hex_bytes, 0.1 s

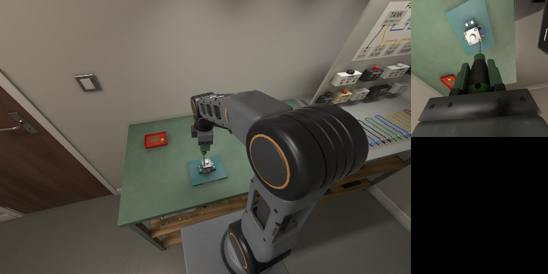R -4 478 406, 0 100 0, 9 0 -100, 31. Base. Head -15 47. Camera 714, 0 73 68, 100 0 0

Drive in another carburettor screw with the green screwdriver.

8017F77FB7EE7FF532BF0800800800800800
